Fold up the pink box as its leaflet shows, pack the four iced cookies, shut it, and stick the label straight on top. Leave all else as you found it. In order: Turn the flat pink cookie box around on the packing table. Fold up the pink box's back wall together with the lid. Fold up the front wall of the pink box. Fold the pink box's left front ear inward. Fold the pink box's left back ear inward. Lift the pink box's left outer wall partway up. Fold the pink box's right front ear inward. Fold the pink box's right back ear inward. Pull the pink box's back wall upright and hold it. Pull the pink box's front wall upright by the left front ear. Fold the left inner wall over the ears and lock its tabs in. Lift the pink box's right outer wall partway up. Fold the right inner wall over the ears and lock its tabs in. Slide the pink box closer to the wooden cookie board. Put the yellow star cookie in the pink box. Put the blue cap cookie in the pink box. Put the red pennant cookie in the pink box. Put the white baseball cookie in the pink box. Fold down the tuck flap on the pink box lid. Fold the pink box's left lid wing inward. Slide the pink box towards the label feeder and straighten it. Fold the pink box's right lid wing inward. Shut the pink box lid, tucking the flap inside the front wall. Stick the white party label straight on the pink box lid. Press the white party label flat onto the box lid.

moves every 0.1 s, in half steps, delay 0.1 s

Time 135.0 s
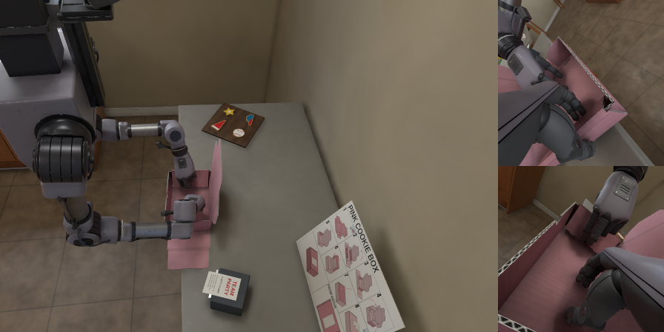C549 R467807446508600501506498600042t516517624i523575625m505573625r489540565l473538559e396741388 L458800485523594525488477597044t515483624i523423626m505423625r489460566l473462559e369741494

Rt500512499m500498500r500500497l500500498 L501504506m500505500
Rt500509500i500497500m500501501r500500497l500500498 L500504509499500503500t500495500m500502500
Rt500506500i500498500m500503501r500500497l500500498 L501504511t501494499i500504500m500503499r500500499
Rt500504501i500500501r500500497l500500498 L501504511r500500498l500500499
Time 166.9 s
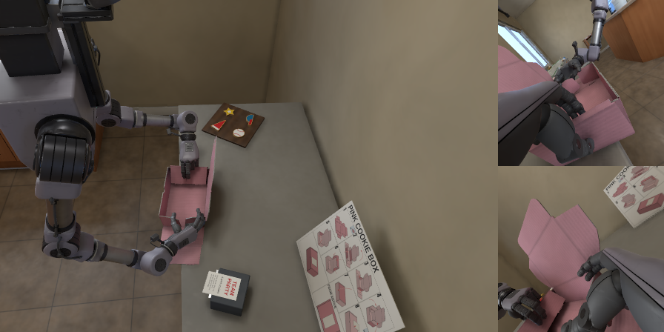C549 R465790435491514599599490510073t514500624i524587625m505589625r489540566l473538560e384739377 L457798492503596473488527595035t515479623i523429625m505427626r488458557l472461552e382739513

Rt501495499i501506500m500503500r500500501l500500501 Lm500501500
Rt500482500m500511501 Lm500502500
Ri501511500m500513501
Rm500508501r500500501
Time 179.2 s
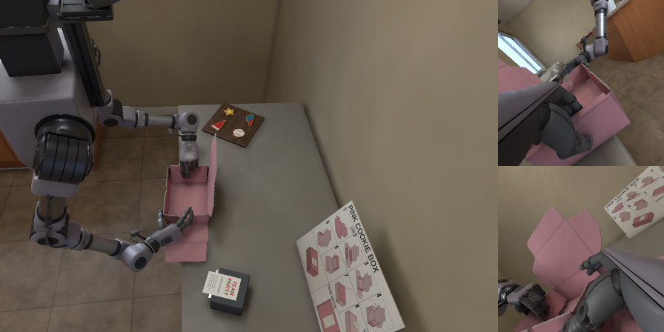C549 R453792438507514599597477497096t517489623i526606624m505606625r489540566l473538559e375735384 L457799492504596474496526596025t515474624i522434625m505434624r488456557l472461552e384739513

R513500502
R512500501501496502500t499501500m500501500
R508500502499496503500m500502500
R504502500m500503500
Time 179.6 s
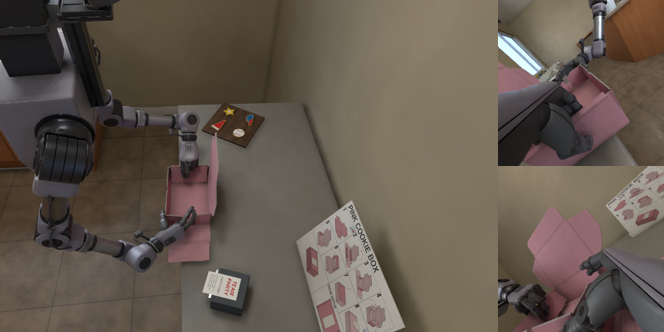C549 R456791438503513599597477500096t516489623i526606624m505606625r489540566l473538559e377736384 L457799493504596474495526596025t515474624i522434625m505435624r488456556l472461552e384739513

R500502500500498504500
R497502499501500506500
R497502499498500505500m500501499
R498502501499500503500t499500500m500500499
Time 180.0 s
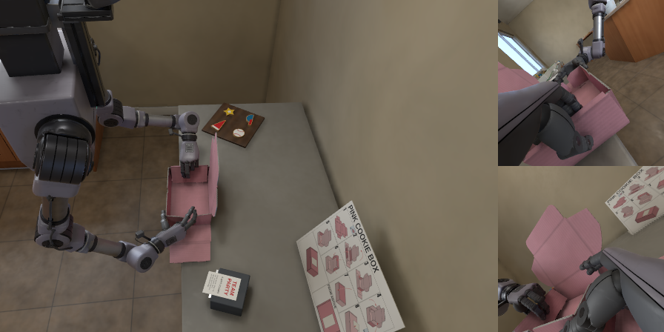C549 R456792438502513599598480500096t516489623i526606624m505608626r489540566l473538559e378736383 L457799493504596474495526596025t515474624i522434625m505435624r488456556l472461552e384739513

Rm500498499
Rm500497499
Rm500497500
L494520501498498508500t501486497i500505499m500504499r500502502
Rm500500502 L495520503504496507500t503472490i499512496m500511496l500500501
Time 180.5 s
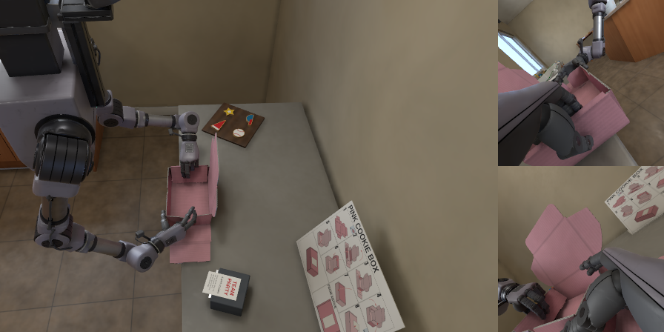C549 R456792438502514599598480501096t515489623i526606624m505605624r489540566l473538559e377736383 L457799492504596474495526596025t515474624i522434625m505435624r488456556l472461552e384739513

Rm500501502 L495518503508492507500t504462483i499518494m500516493r500502501
Rm500501502 L496518505508492507500t504462483l500500499
Rm500502501 L496516505509492509500t505461481i499513495m500511495r500502499l500499499
Rm500502500 L496516505509490509500t505460481i499511496m500509497r500501499
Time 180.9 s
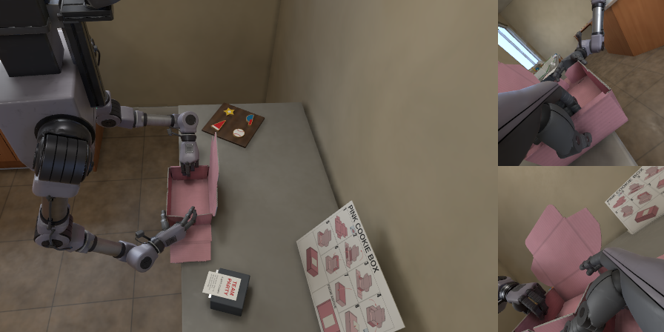C549 R456792438502514599598480501096t515489623i526606624m505607626r489540566l473538559e377736383 L457800493504598482492518598009t515469623i521446622m505446620r488456558l472461552e382739513

Rm500501499 L497514506508490507500t506459479i499512495m500511495l500499499
Rm500499498 L497514506508490507500i499512495m500511495
Rm500499497 L497514506506492506500r500501499
Rm500499497 L498512505503494505500i499513494
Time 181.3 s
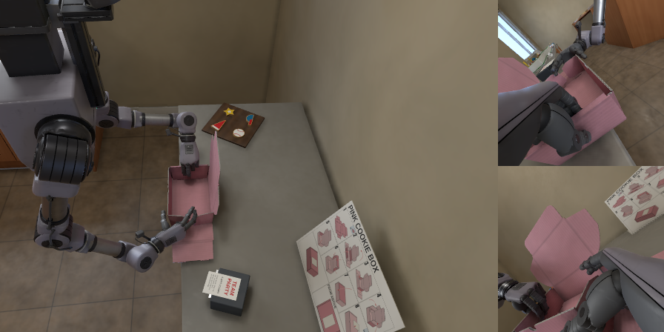C549 R456792438502514599598480501096t515489623i526606624m505607625r489540566l473538559e377736383 L457800494503600491487509599007t515467623i521445622m505446621r488456556l472460551e380740512

Rm500498499 Lt506461479
Rm500497501
Rm500497504
Rm500494504 L497512504
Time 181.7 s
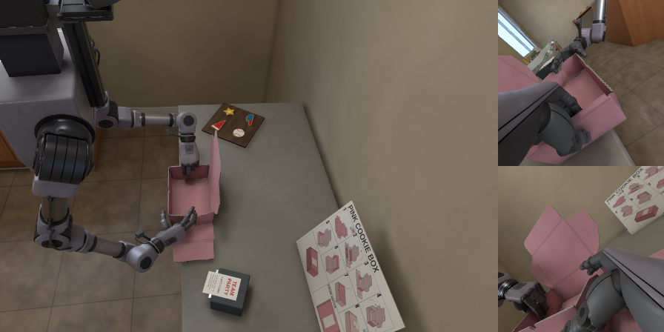C549 R456792438502514599598481501096t515489623i526606624m505605624r489540566l473538559e377736383 L457800494503600492486508599006t514467623i521446622m505446621r488456556l472460551e380740512

Rm500494504
Rm500499502
Rm500505500
Rm500511496
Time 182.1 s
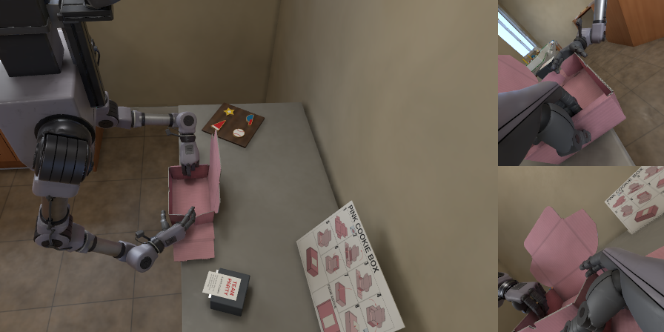C549 R456792438502514599598481501096t515489623i526606624m505601628r489540566l473538559e377736383 L457800494503600492485508599006t514467623i521446622m505446620r488456556l472460551e380740512

Rm500509495
Rm500507494
Rm500504495
R500500496m500499498
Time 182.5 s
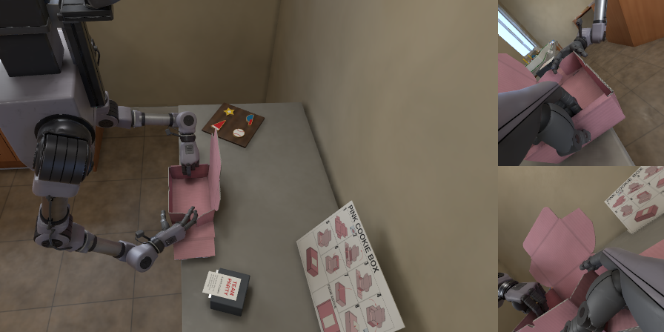C549 R456792438502514599598481501096t515489623i526606624m505612622r489540566l473538559e377736383 L457800495503600492485508599005t514466623i521447621m505447620r488456555l472460551e380739512

R499496485m500493502 L497512499
R498492471m500491505 L498512496
R501490461m500496504 L497512495
R504490452m500500502 L499512494
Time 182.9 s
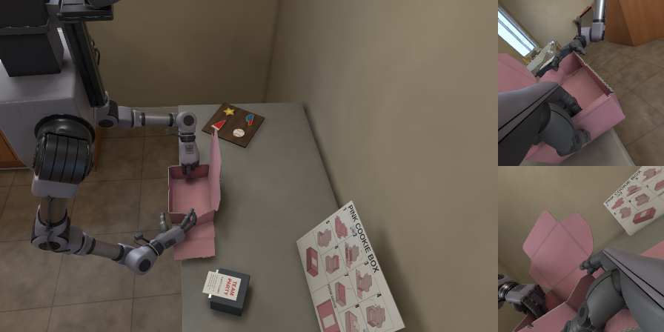C549 R456791434502514599598481501096t515489623i526606624m505605624r489540566l473538559e377736381 L457800494503600492485508599005t514467623i521447621m505447620r488456555l472460551e380739512

R505490447497498499500
R506492451496496497500 Lt506461479i499510496m500509497
R504494470
R500498491
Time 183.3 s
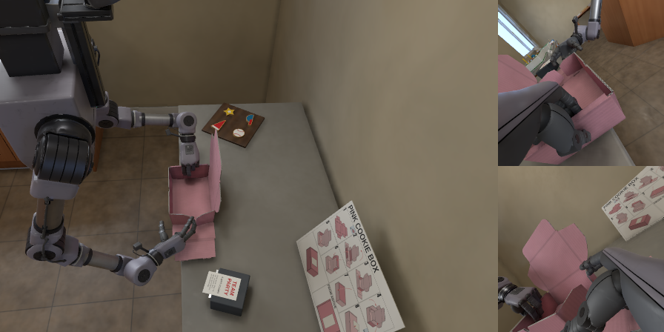C549 R457789424500516599598480503096t515489623i526606624m505606626r489540566l473538559e376735373 L457800494503600492485508599005t514467623i521447622m505447620r488456555l472460551e380740511

hold
hold
hold
hold
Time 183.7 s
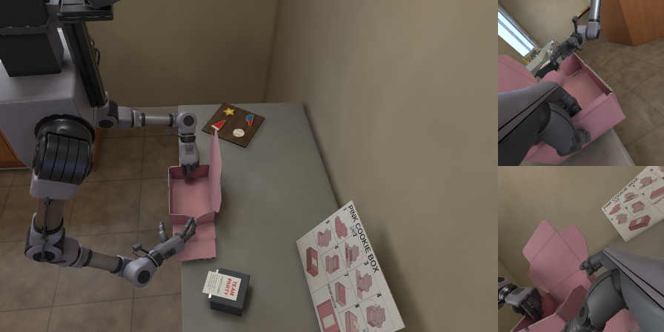C549 R457789424500515599598480503096t515489623i526606624m505606626r489540566l473538559e376735372 L457800494503600492485508599005t514467623i521447622m505447621r488456555l472460551e380740511

hold
R500500496
hold
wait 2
R503500489492494493500t500507501i500495501m500498500
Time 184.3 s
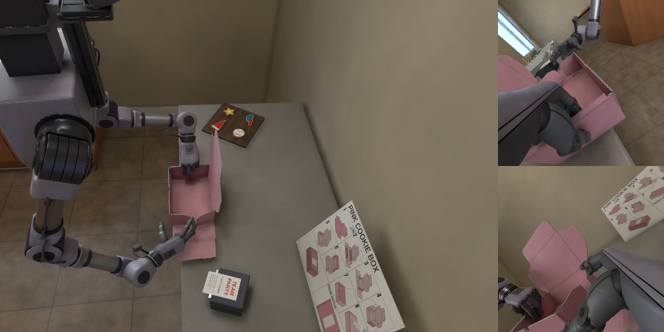C549 R457789424500515599598480503096t515489623i526606624m505606626r489540566l473538559e376735372 L457800494503600492485508599005t514467623i521447622m505447621r488456555l472460551e380740511

R509498479483488486500t500510501i499492501m500495500
R515496478479482482500t500512501i499490501m500492500
R515496485477480483500t500511500i499490500m500490500
R514498488476480481500t500511500i499490500m500489500
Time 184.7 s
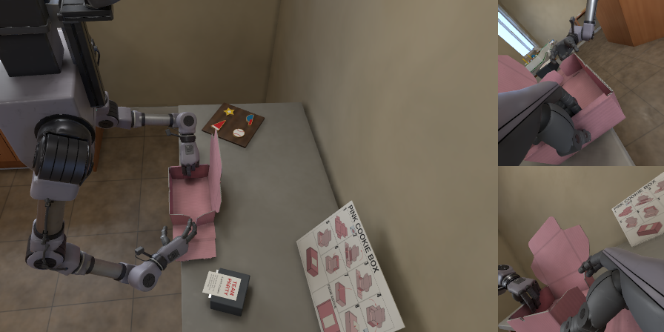C549 R458789421493528596594471515082t515500624i525596626m505599625r489540566l473538559e379735367 L457800494503600492485508599004t514467623i521447622m505447621r488456555l472460551e380740511

R514498488478480480500i499490500m500489500
R514498488475478479500t500507500i499490500m500489500
R514498488475480479500t500505500i500496500m500490500
R514498488475480479500i500496500m500495500
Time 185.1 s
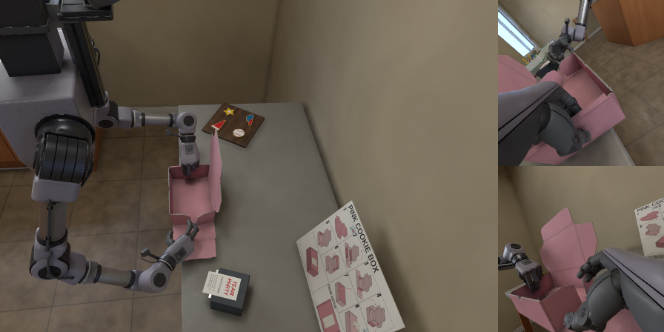C549 R461789418484546587586462536058t515511624i524583626m505585626r489540566l473538559e384736360 L457800494503600492485508599004t514467623i521447622m505447621r488456555l472460551e380740511

R512498489476480481500t500502500m500499500
R512498489476480481500t501512499i499493499m500495499r500500498l500500498
R512498489476480481500t500501500i500499500m500499500r500500501l500499500
R512498489478478480500t500498500i500501500m500499500r500500501l500500501
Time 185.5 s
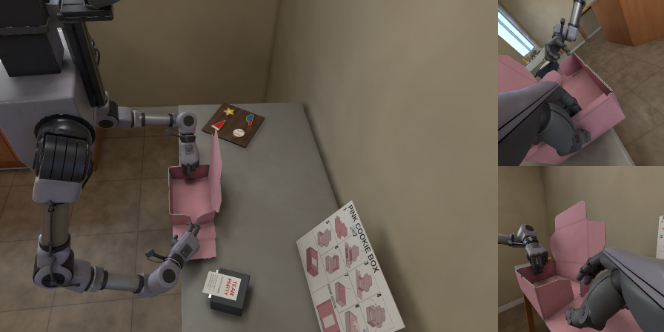C549 R464790416480564574573459555046t515518624i523578625m505580625r489540565l473538559e388735354 L457800494503600492485508599004t514467623i521447622m505447621r488456555l472460551e380740511

R510498490478478480500l500500501
R510498490476480481500
R512498489476480481500
R512498489475480479500
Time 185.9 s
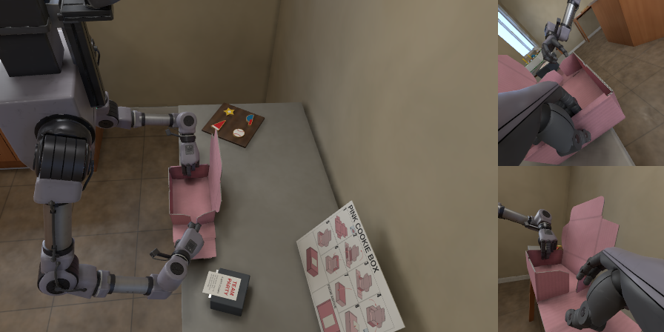C549 R466790413480578559557461572052t515514624i523580625m505580625r489540566l473538560e393734349 L457800494503600492485508599004t514467623i521447622m505447621r488456555l472460551e380740511

R510500490475480479500
R510502493476480481500
R512504496476480481500
R509510500478480480500
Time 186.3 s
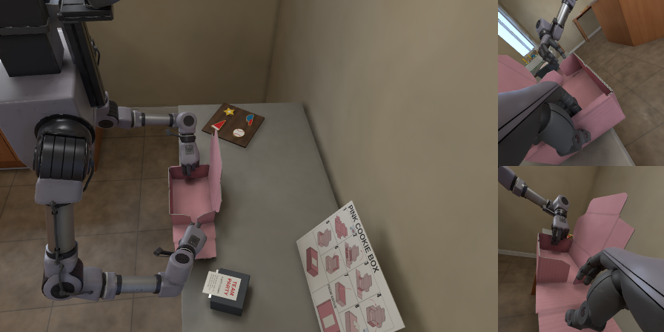C549 R469791411486591538537469588052t515514624i523580625m505580625r489540566l473538560e398734346 L457800494502600492485508599004t514467623i521447622m505447621r488456555l472460551e380740511

R506518506478480480500
R505526513476480481500
R505532518476478481500
R505534518476478481500
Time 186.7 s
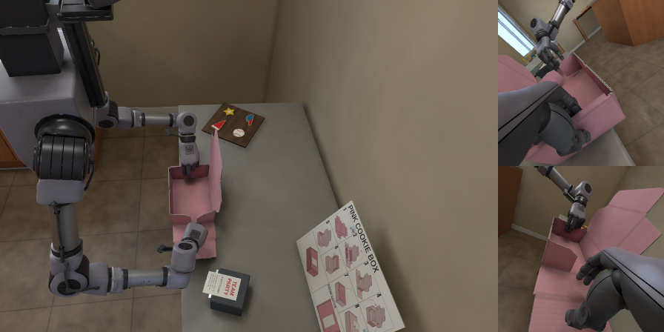C549 R471795412494597522522480596052t515514624i523580625m505580625r489540566l473538560e400735349 L457800494503600492485508599004t514467623i521447622m505447621r488456555l472460551e380740511

R505534518476480481500
R502534517479482482500
R501532515482486484500
R499530507488492491500
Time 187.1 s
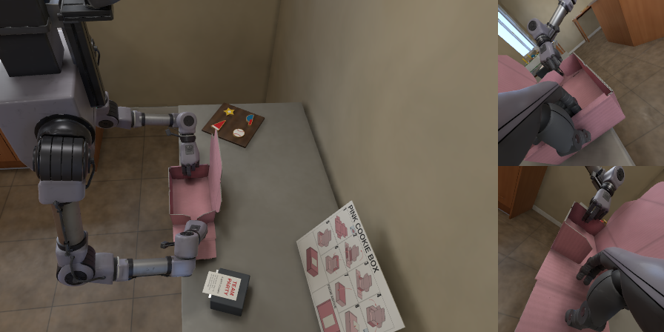C549 R472803416506600506506494600052t515513624i523580625m505580625r489540566l473538560e401738357 L457800494503600492485508599004t514467623i521447622m505448621r488456555l472460551e380740511

R496526502
R495522498
R495522498
R495522498i500501500 Lt507460478m500509495
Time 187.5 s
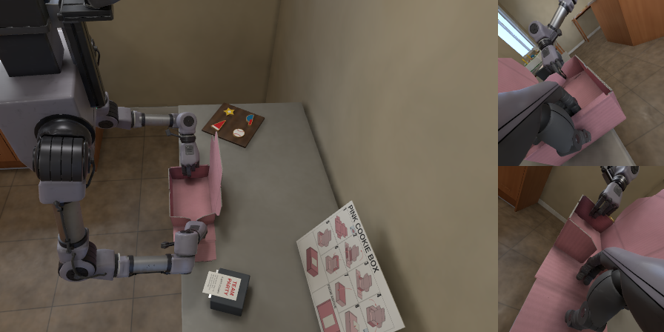C549 R472807416509600502503498600052t515513624i523580625m505580625r489540566l473538560e400739361 L457800494503600493486507599005t515467623i521447622m505448621r488456556l472460551e380740511

hold
Rt500501501
hold
Lt506462480i499508496m500508496
Ri500502501 L496512505490496503500t505465483i499507498m500506497
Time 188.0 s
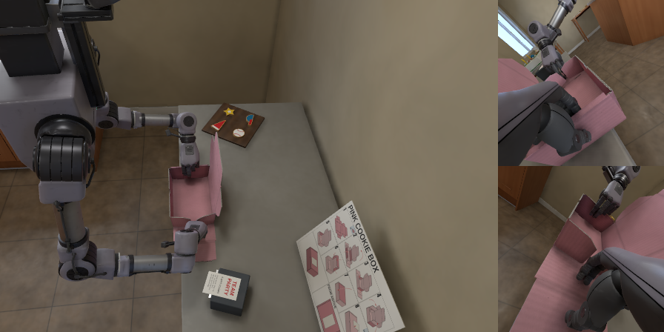C549 R472807416508600501503499600053t515513624i523580625m505580625r489540566l473538560e400739362 L457800494503600493486507599005t515467623i521447622m505448621r488456556l472460551e380740511

R494522497503498501500t500502501 L495510507483492502500t505468485i500505498m500505498
L496508509480490502500t504470487i500506498m500504498
L494508510480490502500t504471488i500505498
L496514509485492501500t504471488
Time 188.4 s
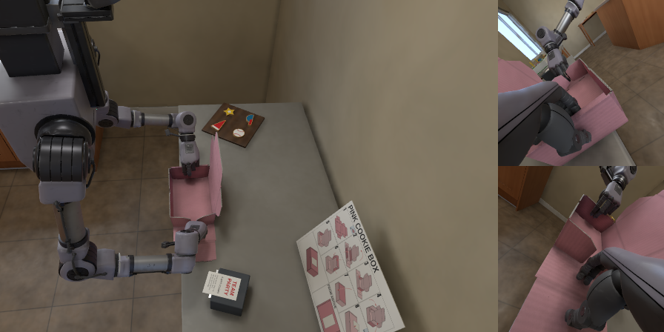C549 R472807416508600501503499600052t515514624i524580626m505580625r489540566l473538560e401740361 L457799494505599485483516597006t515468624i521447622m505447622r488455558l472460551e379739512

L495520507t504472488i500504498r500501499
Ri500501500 L495524507m500504498
L494528506t503472489
Rt500500501 L494534506t503473489
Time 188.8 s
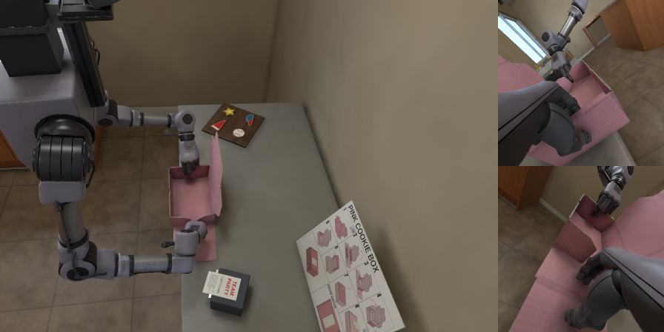C549 R472807416508600501503499600052t515514624i524580626m505580625r489540566l473538560e401739361 L457799494507598481483520596006t515468624i521447622m505447622r488455558l472460551e379739513

L494538506496496509500
Lm500503498
Ri500502500 L494538506
R494522497t499501500
hold
Lt502480493i500503499r500501499
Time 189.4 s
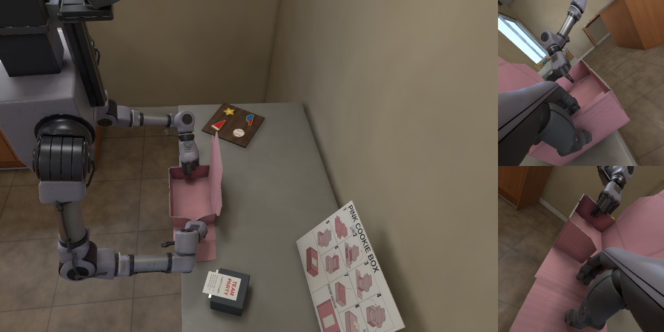C549 R472807416508600501503499600052t515513625i523580625m505580625r489540566l473538560e401739362 L458800494509598482483519597006t516468624i521447622m505447621r488455558l472460551e378739513

Lt500493498i500501499m500501499r500501500
Ri500503500 Lt500501500i500499500m500499500r500500501
L494538506r500500501
Li500499500m500499500r500500501
Ri500502501 Lt500499499i500498500m500498500
Rt499500500 Lt500501500i500496501m500496501
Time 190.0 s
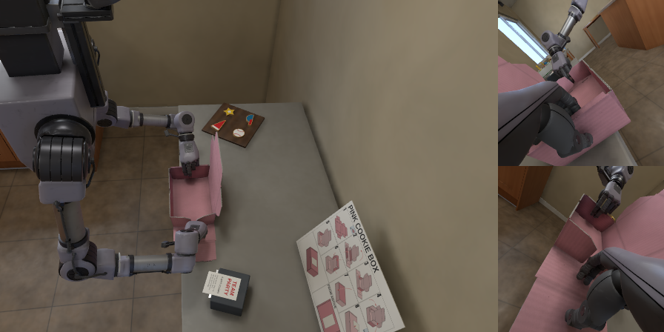C549 R472807416508600501503499600052t515514624i524581625m505580625r489540566l473538560e401740362 L458800493509598481483520596011t516471624i521446622m505446621r488455557l472460551e378739513

Lt500505500i501490502m500491502r500502503l500501503
Lt500508500i501486503m500487503r500504507l501502505
Lt499509500i501486502m500487503r500503507l501502506
Lt499504500m500491502r501503512
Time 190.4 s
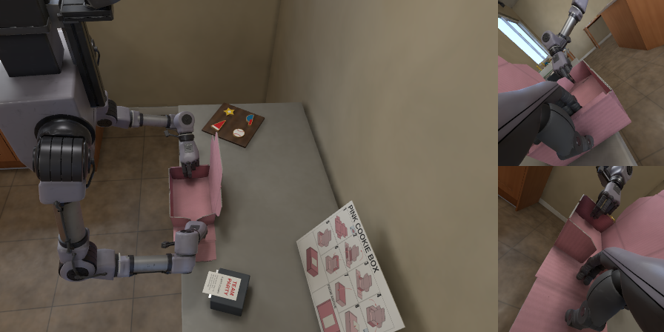C549 R472807416508600501503498600052t515513624i524580626m505580625r489540566l473538560e401739361 L458800493509598480482521596029t516478624i522434625m505434624r488457557l473461555e378739513

Ri500502500 Lr501503512l500501503
Lt500499500m500498500r501503513
Li500499500r500502512
Ll500500501
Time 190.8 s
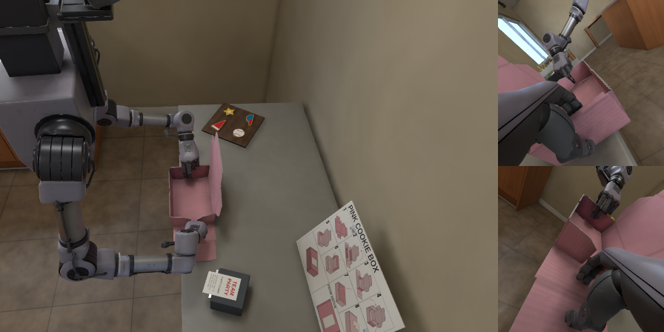C549 R472807416508600501503498600052t515513624i523580625m505580625r489540566l473538560e401739361 L458799494510598480482521596038t515480624i523428625m505428625r488459560l473463559e378739513

Rt499501501 Lr500501512
Ri500503500 Lr500501512
Lr500500513
Rt499502501 Lr500500514
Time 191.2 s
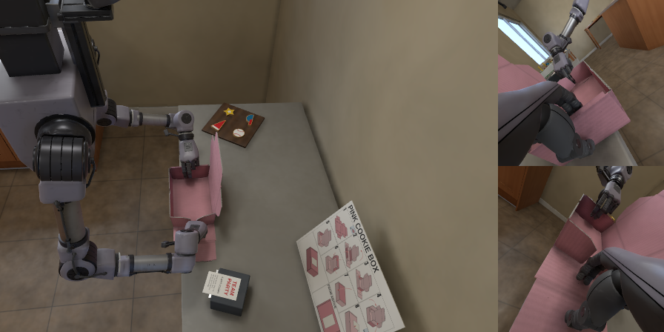C549 R472807416508600501503499600053t515512624i523579625m505580625r489540566l473538560e401739361 L458799494510597480482522596038t515480624i523427625m505427625r489460562l473463559e378739513

Ri500504501 L496532500504498516500
L495522498509498516500r500500514
L495514496509498516500r500500512
Rt499503500 L497506495508500514500r500499511
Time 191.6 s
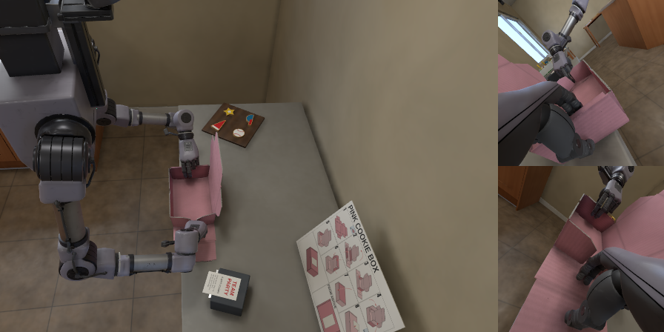C549 R472807417508600501503499600053t515512625i523579626m505580625r489540566l473538560e401740361 L457798495508598483481518597038t515480624i523427625m505427625r489462568l473462559e377739514

L498498492508500511500r500498508
L500492491509500509500r500497505
Ri500504500 L497496495507500508500r500497502
Rt499502500 L498500501r500497501
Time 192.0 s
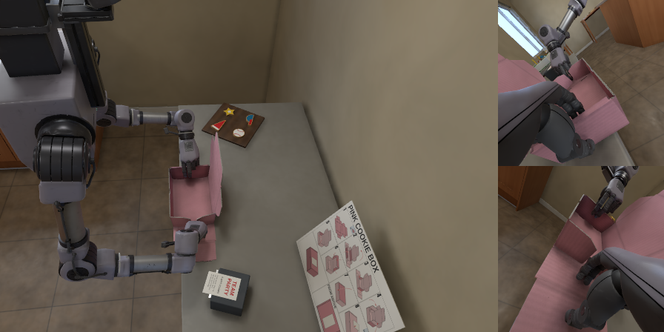C549 R472807416508600501503499600052t515514625i524581626m505580625r489540566l473538560e401740361 L457797494504599488480512597038t515480624i523427625m505427625r489461575l473462559e377739513

Lr500499498
Rt499501500 Lr500501497
R496520500i500502500 Lr500501496
R503506501t499500500 Lr500501495
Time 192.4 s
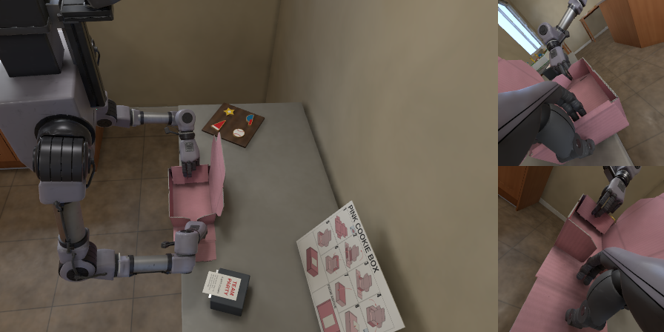C549 R472807416508600501503499600052t515514624i524582626m505580625r489540566l473538560e401740361 L457796494502599489480511597038t515480624i523427625m505427625r489460573l473462559e378739513

R509492500504498503500 Lr500500495
R512476498509502509500i500501500 Lr500500496
R512468496515508515500t500499500i500498500
R504480495511506512500t501499500i500497500
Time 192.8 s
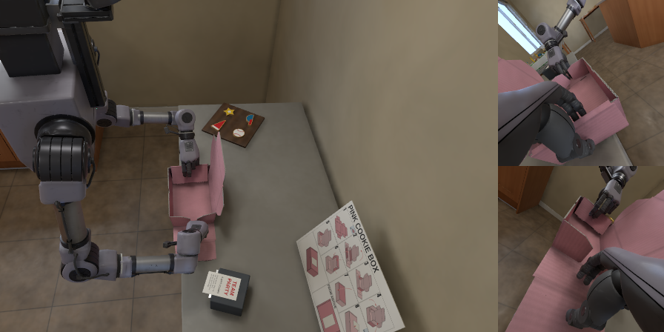C549 R474804416505600504503496600052t514515624i524583626m505580625r489540566l473538560e403740360 L457796494502599490480511597038t515480624i523427625m505427625r489460567l473462559e378739513

L500502500
hold
hold
hold
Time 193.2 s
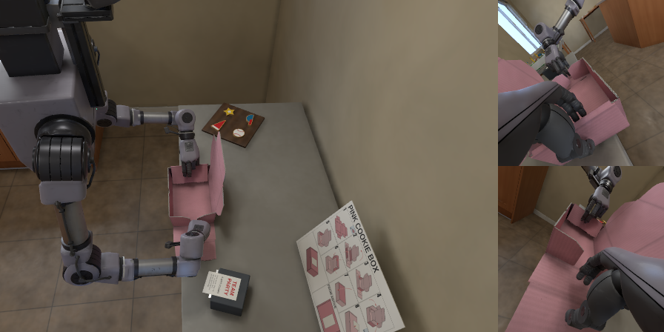C549 R474801416500600508506492599052t515514624i524580626m505580625r489540566l473538560e405739358 L457796494502599490480511597038t515480624i523427625m505427625r489460567l473462559e378739513

hold
R499502503
hold
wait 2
R501488497508508511500t500496500i500503500m500503500
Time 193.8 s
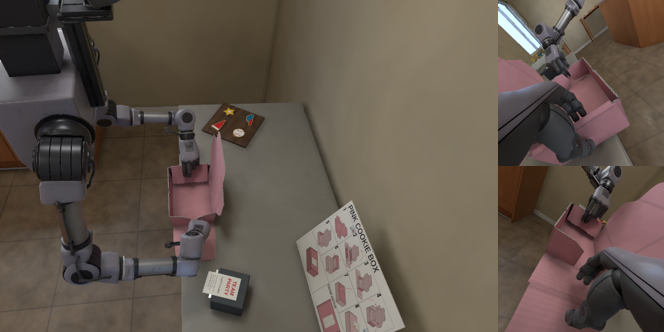C549 R474802416500600508506492599052t515514624i524580626m505580625r489540566l473538560e405739359 L457796494502599490480511597038t515480624i523427625m505427625r489460567l473462559e378739513

R499474494517516523500t500493500i501507500m500507500
R500468491520518528500t500490500i501510500m500510500
R500468491520518528500t500489500i501510500m500511500
R498468492520518528500t500489500i501510500m500511500
